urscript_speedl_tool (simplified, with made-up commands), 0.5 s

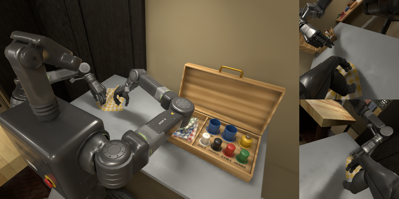R -165 625 765, 0 100 0, -94 0 33, 31, tips 15 24 124, 23 70 126, 6 71 125, -10 40 66, -21 39 60. L -335 684 861, 0 100 0, -78 0 62, 44, tips 15 -18 124, 23 -77 125, 6 -77 125, -10 -41 66, -21 -39 60. Base. Camera 724, -1 62 79, 100 1 0

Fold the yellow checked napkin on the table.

right: speedl(in_tool([-0.054, 0.126, 0.062, 0.00, 0.00, -0.42]), a=5)
right: rq_move(170)
right: set_thumb([0.000, -0.004, 0.000])
right: set_index([0.000, 0.000, 0.000])
right: set_middle([0.000, 0.000, 0.000])
right: set_ring([0.000, 0.000, 0.000])
right: set_little([0.000, 0.000, 0.000])
left: speedl(in_tool([-0.005, 0.028, -0.001, -0.01, 0.00, 0.24]), a=5)
left: rq_move(153)
left: set_thumb([0.000, -0.005, 0.000])
left: set_index([0.000, 0.014, 0.000])
left: set_middle([0.000, 0.012, 0.002])
left: set_ring([0.000, 0.002, 0.003])
left: set_little([0.001, 0.000, 0.001])
set_base([0.000, 0.000, 0.000])
